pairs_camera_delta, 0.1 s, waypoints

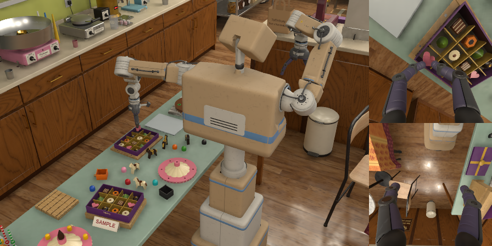R 549 -232 1968, 3 85 53, -85 -26 45, 126, tips 0 -74 146, 0 74 147. L -270 11 2286, 3 85 53, 24 51 -83, 11, tips 0 9 146, 0 -18 146. Base. Camera 1298, -3 -84 -54

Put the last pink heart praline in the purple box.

R: position x=+0 y=+0 z=+0 rotation rx=+0.1 ry=+0.0 rz=+0.0 | L: position x=+1 y=+16 z=+7 rotation rx=+0.3 ry=+0.9 rz=+0.4 grip=-11 thumb thumb_x=+0 thumb_y=-4 thumb_z=-2 index index_x=+0 index_y=+7 index_z=-3 | base forward=+0 left=+0 turn_left=+0.0
